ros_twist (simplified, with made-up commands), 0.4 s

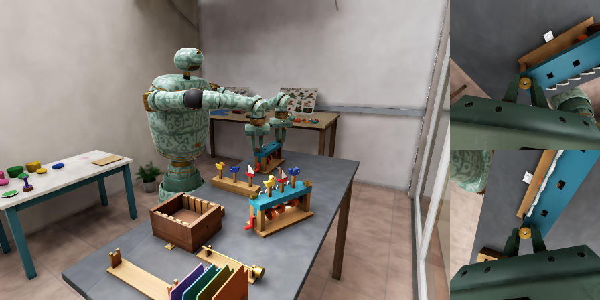R 596 -63 124, -1 1 -100, 78 62 0, 23. L 630 137 122, 0 0 -100, -67 -74 0, 23. Base. Camera 1153 -1115 503, -55 78 -31, 82 57 -4

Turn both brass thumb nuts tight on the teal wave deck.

right_twist: {linear: {x: -0.001, y: 0.006, z: 0.005}, angular: {x: 0.02, y: 0.00, z: 0.09}}
right_gripper: {position: 0.015}
left_twist: {linear: {x: 0.003, y: -0.001, z: 0.003}, angular: {x: 0.01, y: -0.02, z: 0.06}}
left_gripper: {position: 0.015}
cmd_vel: {linear: {x: 0.000, y: 0.000}, angular: {z: 0.000}}
